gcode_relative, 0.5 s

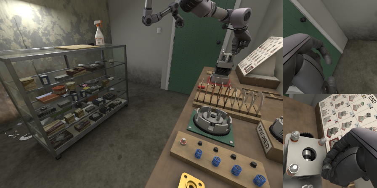R 394 -411 1033, -2 1 -100, 99 14 -2, 6, tips 15 35 124, 21 58 125, 5 54 125, -12 41 58, -27 39 53. L 431 315 1196, 0 0 -100, -100 0 0, 13, tips 15 -27 109, 23 -66 110, 5 -43 74, -11 -40 66, -27 -37 59. Base. Camera -475 -995 1143, 30 84 -46, 94 -33 1

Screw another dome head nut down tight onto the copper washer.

T1 G91 G1 X1.8 Y-0.8 Z0.3 A-0.1 B-0.4 C-61.0 S0.0
T1 M100 (thumb) 0.0 1.1 -1.0
T1 M100 (index) 0.0 -1.3 0.0
T1 M100 (ring) -0.1 0.8 -1.7
T1 M100 (little) -0.3 1.0 -0.9
T2 G91 G1 X0.0 Y0.0 Z0.0 A0.0 B0.0 C0.0 S13.2
